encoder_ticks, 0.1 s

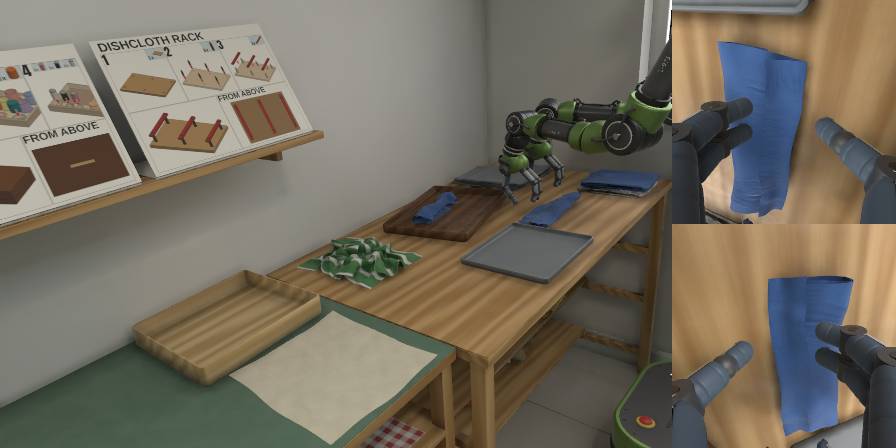R joints -16 19 77 -6 -74 -163, 559 -86 70, -32 0 -95, -95 1 32, 50, tips 0 -34 146, 12 33 147, -12 33 147. L joints -17 19 75 -6 -74 -163, 558 73 67, -33 0 -94, 94 -1 -33, 50, tips 0 34 145, 12 -33 147, -12 -33 146. Torso joints 714. Base. Camera -188 1542 635, 70 -63 -35, -70 -71 -12
1868,2259,2919,1976,1202,189,50,0,-34,146,12,33,147,-12,33,147,1854,2267,2903,1980,1204,196,50,0,34,145,12,-33,147,-12,-33,146,714,0,0,2048

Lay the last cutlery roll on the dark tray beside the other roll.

1839,2174,3042,1925,1266,226,50,0,-34,146,12,33,147,-12,33,147,1830,2180,3029,1931,1273,229,50,0,34,145,12,-33,147,-12,-33,146,714,0,0,2048
